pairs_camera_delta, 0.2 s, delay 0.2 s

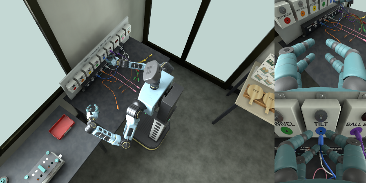R -284 -314 1857, -79 -29 55, 54 -74 39, 24, tips 19 -22 131, 19 18 131, -19 9 131, -19 -8 132. L -366 133 1579, -10 -61 78, 99 -8 7, 22, tips 19 19 131, 19 -19 131, -19 -19 131, -19 19 131. Base. Camera 1731, 3 -45 -89

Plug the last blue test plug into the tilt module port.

R: position x=-12 y=-7 z=+3 rotation rx=-0.7 ry=+0.6 rz=-0.7 grip=-1 thumb thumb_x=+0 thumb_y=+0 thumb_z=-1 index index_x=+0 index_y=+0 index_z=+0 middle middle_x=+0 middle_y=-15 middle_z=-7 ring ring_x=+0 ring_y=+16 ring_z=-8 | L: position x=+0 y=+0 z=+0 rotation rx=-0.1 ry=+0.0 rz=+0.0 grip=+1 thumb thumb_x=+0 thumb_y=+0 thumb_z=+0 index index_x=+0 index_y=+0 index_z=+0 ring ring_x=+0 ring_y=+0 ring_z=+0 | base forward=+0 left=+0 turn_left=+0.0
